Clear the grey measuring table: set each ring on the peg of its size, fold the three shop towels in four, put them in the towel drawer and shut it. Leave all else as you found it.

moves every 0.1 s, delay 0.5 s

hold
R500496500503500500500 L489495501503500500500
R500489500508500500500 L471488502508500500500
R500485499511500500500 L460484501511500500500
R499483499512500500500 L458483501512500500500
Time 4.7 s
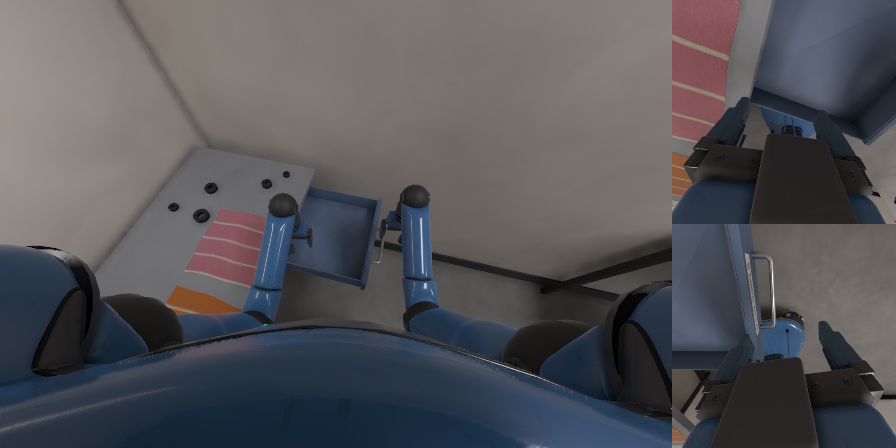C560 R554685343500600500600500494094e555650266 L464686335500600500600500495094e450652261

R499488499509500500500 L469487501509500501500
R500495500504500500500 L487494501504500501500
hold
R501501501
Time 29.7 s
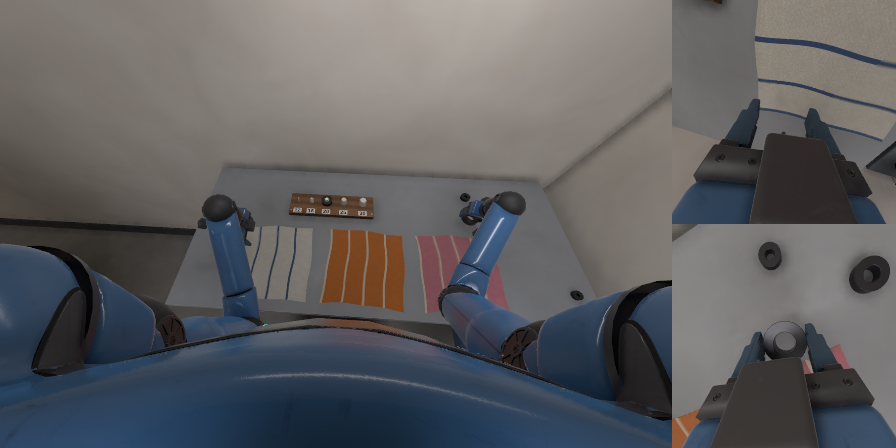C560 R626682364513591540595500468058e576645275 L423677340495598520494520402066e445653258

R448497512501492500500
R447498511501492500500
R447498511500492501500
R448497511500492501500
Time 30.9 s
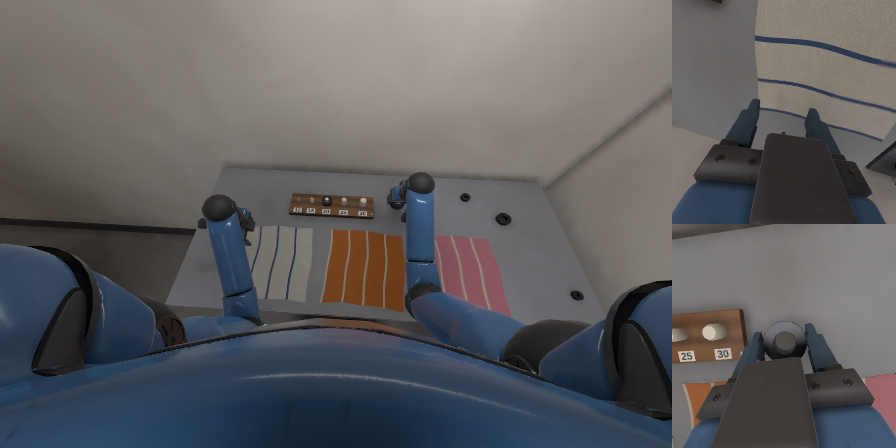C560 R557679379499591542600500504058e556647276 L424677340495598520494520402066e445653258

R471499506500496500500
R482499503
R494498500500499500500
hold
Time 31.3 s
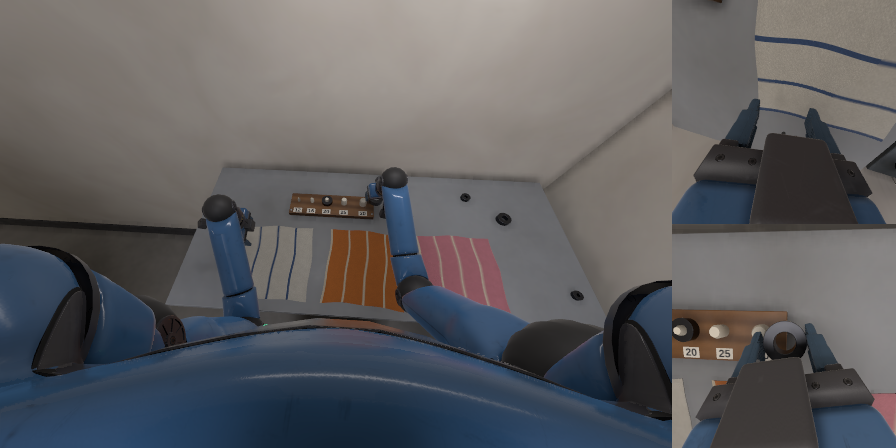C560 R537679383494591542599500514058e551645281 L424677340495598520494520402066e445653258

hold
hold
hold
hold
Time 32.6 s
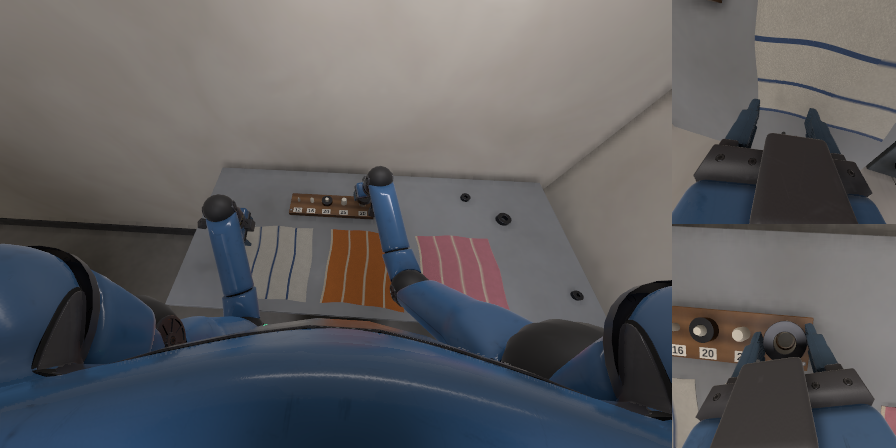C560 R528682385492591541598500519058e547643284 L424677340495598520494520402066e445653258

R501508500
R500504500
hold
hold
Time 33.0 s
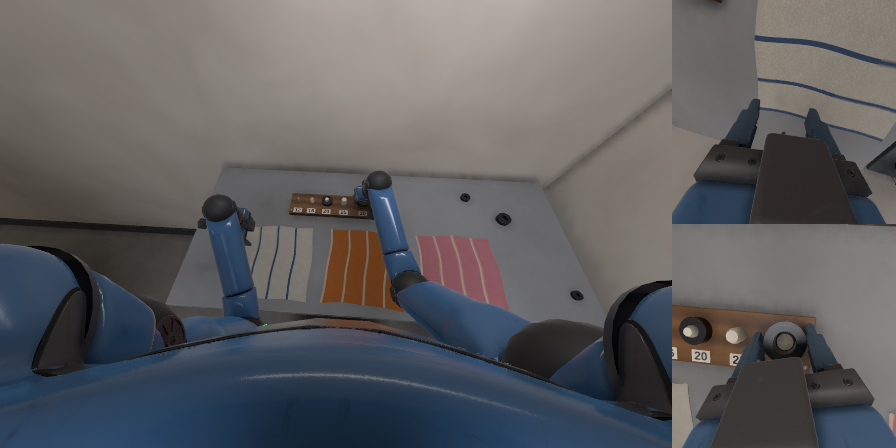C560 R528687385492591541598500519058e547643283 L424677341495598520494520402066e445653258

R501501500500500500510
R501501500500500500509
hold
hold
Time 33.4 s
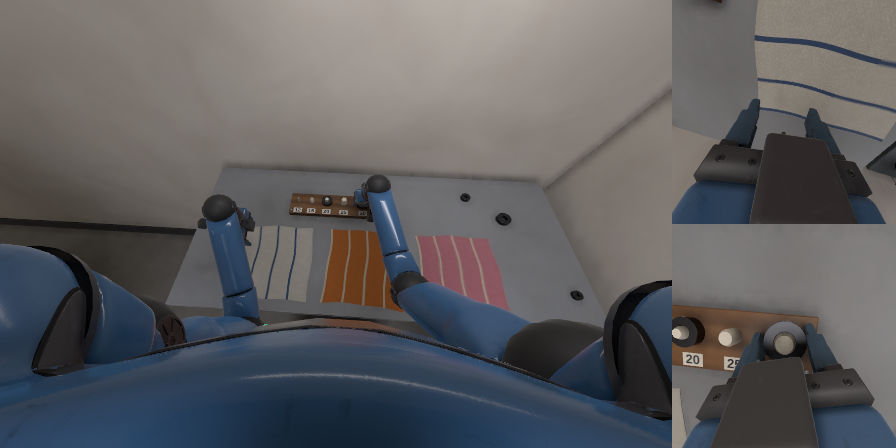C560 R528690385492591541598500519058e547644283 L424677341495598520494520402066e445653258

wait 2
R501488500
R504467499
R516461498500503500510
R535475496500507500500
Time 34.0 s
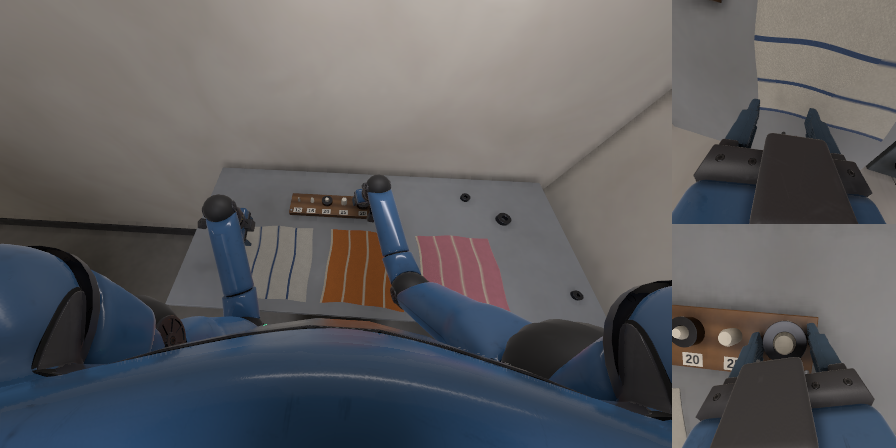C560 R528690385492591541598500519068e548644283 L424677341495598520494520402066e445653258

R548490494500509500500
R553498493500510500500
R553501493500511500500
R553500493500510500500
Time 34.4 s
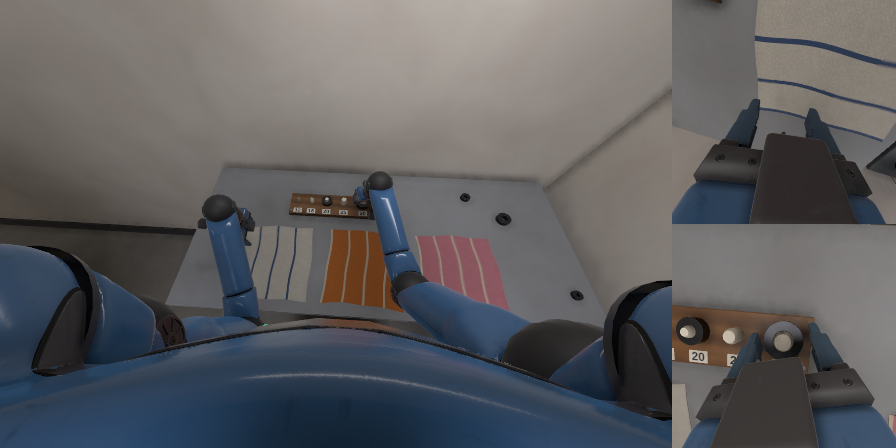C560 R529684385492591541598500519067e548643283 L424677340495598520494520402066e445653258

R553500493500510499500
R552501493500510499500
R553501493500510500500
R553500493500510500500
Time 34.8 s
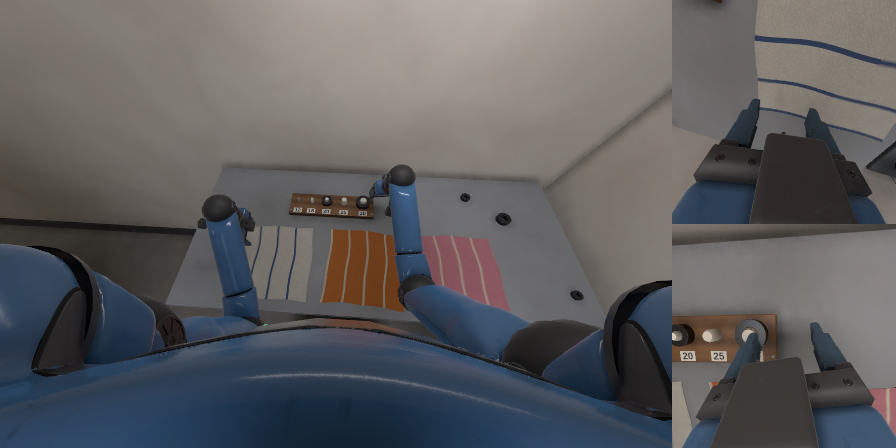C560 R547677383497591542600500507077e553645281 L424677341495598520494520402066e445653258

R553500493500510499500
R552501493500510499500
R552500493500511500500
R553500492500511500500
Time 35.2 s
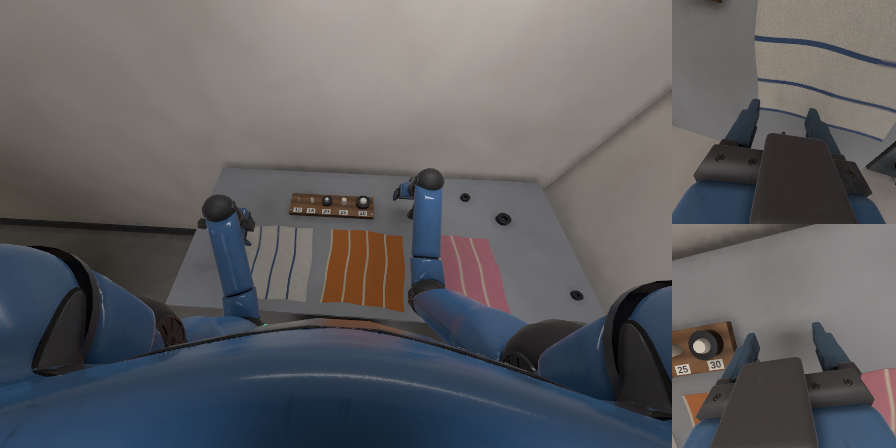C560 R571678380503590542600500492077e559646279 L424677341495598520494520402066e445653258

R553500492500510499500
R552501492499510499500
R552500493500510500500
R553500493500510500500
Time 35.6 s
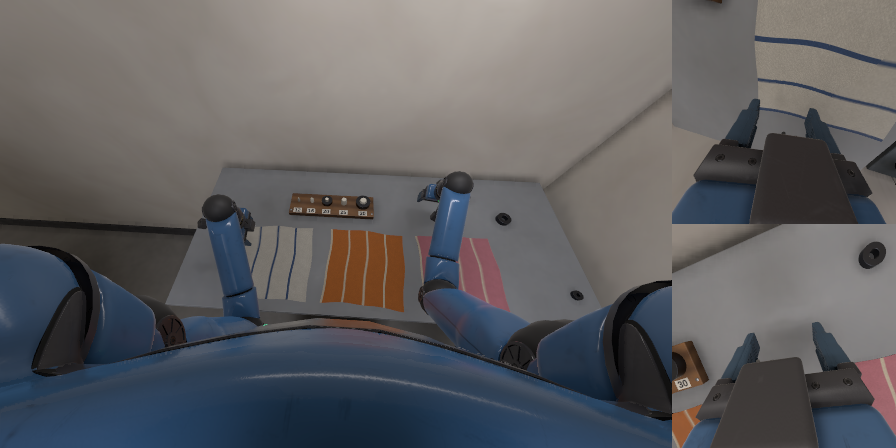C560 R594678377510590541597500477077e566645279 L424677341495598520494520402066e445653258

R553500492500510500500
R552500492500510499500
R551503492500510499500
R551506493500510500500
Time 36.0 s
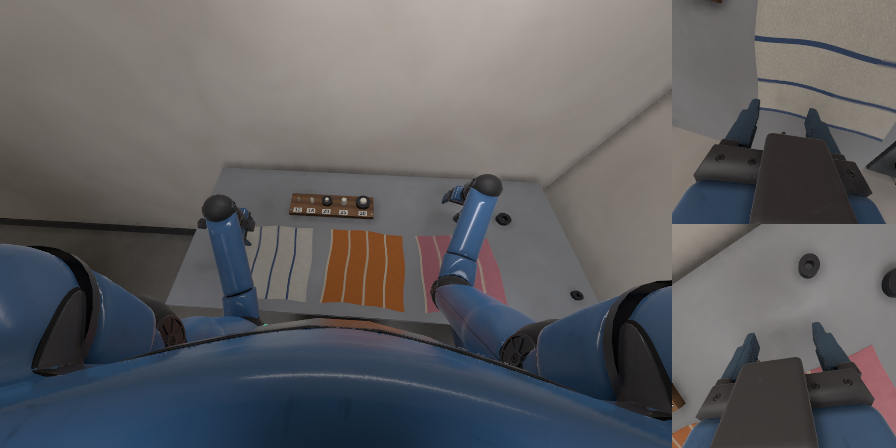C560 R618678374516591539592500461077e574643281 L424677341495598520494520402066e445653258

R551510493500510500500
R550514493500510499500
R538512494500507499500
R517505497
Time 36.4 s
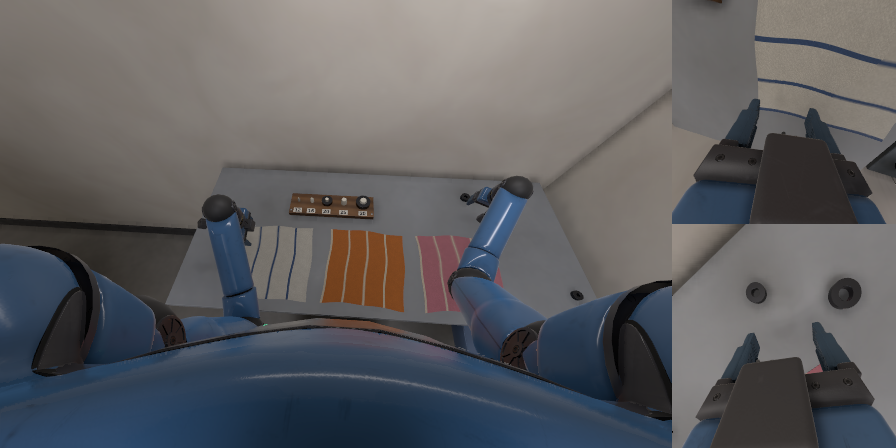C560 R641679370522591536585500448077e583638284 L424677341495598520494520402066e445653258

R503500499
hold
hold
hold
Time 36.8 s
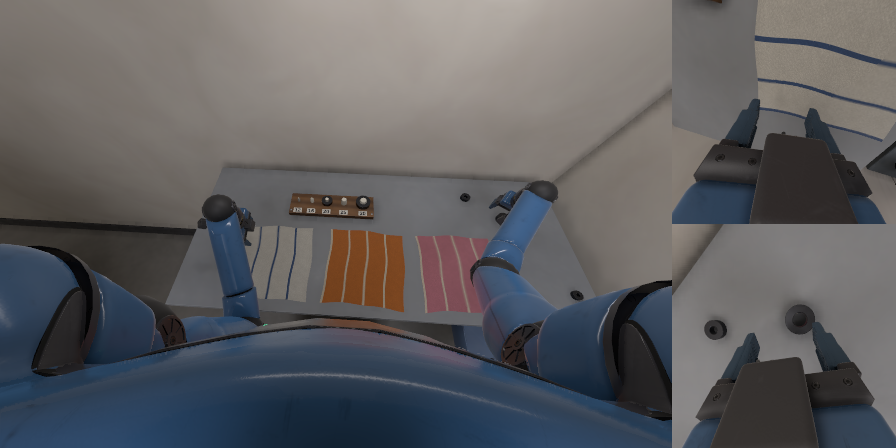C560 R664683367527591532576500435077e595630289 L424677341495598520494520402066e445653258

hold
hold
hold
hold
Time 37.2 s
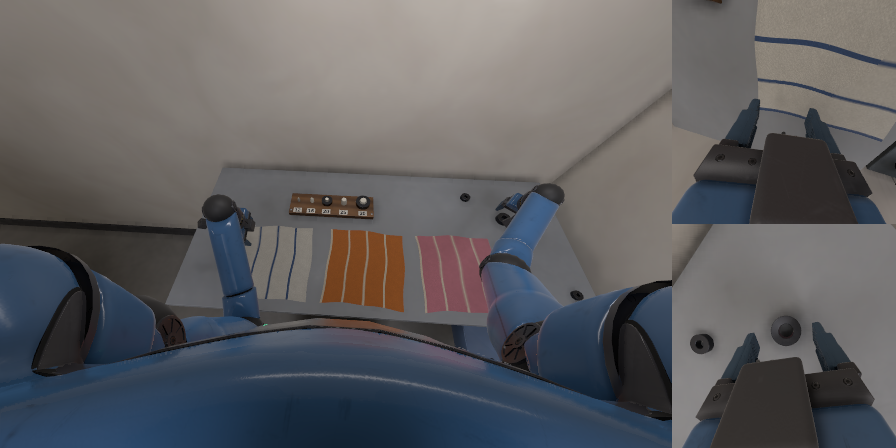C560 R668685367528591532575500434077e598628289 L424677341495598520494520402066e445653258

R503511503
R506522506500500500488
R505520505
R503513502
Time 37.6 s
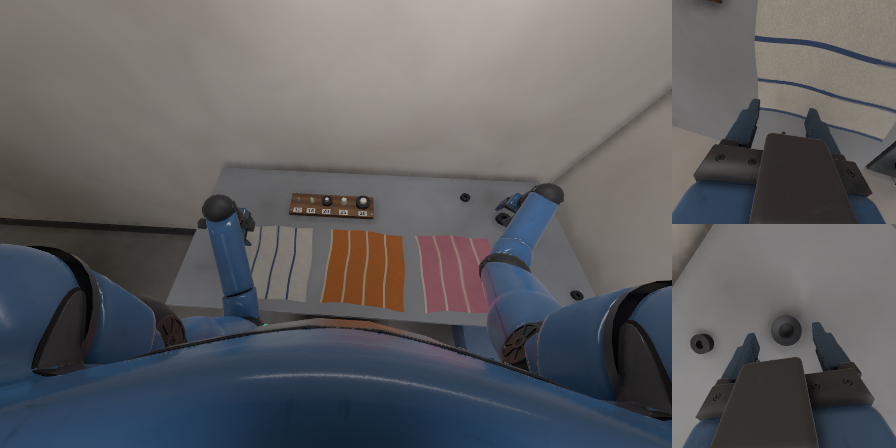C560 R668685367528591532575500434077e597628289 L424677341495598520494520402066e445653258

R501510500
R500508500
R500504500
hold
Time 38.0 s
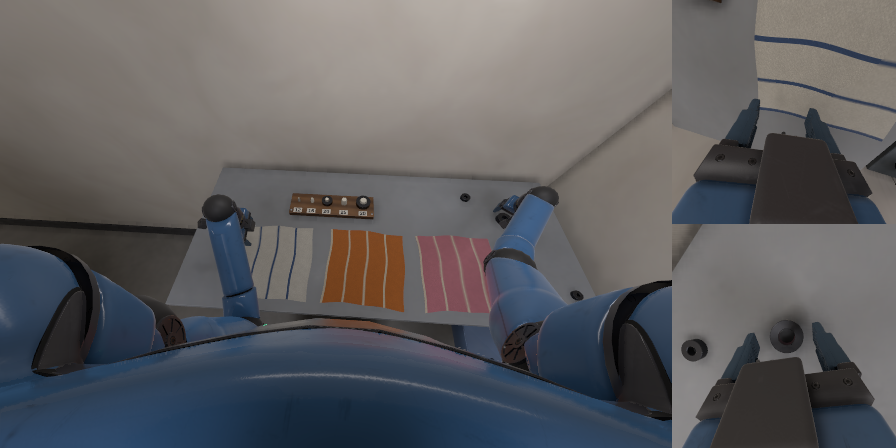C560 R670691368528591532575500434077e600625291 L424677341495598520494520402066e445653258

hold
R500500500500500500460
R499499500500500500460
R499499500500500500460
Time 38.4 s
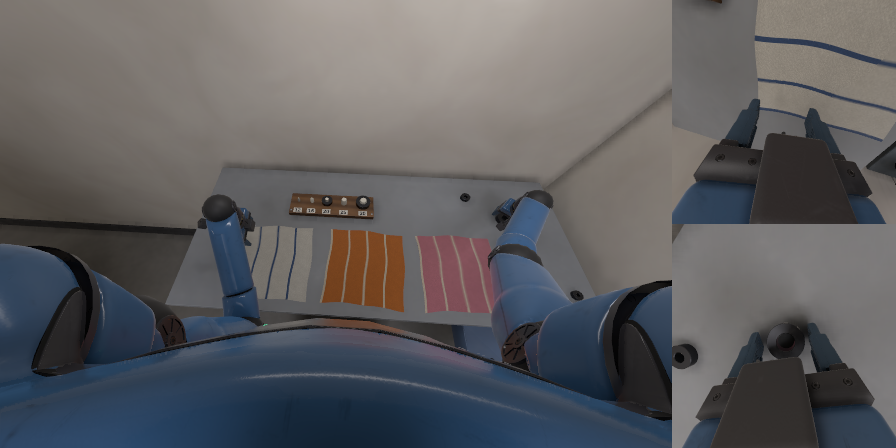C560 R670695369528591532575500434065e601623293 L424677341495598520494520402066e445653258

hold
hold
R500500500500500500460
R501500500500500500490
R501500500500500500490
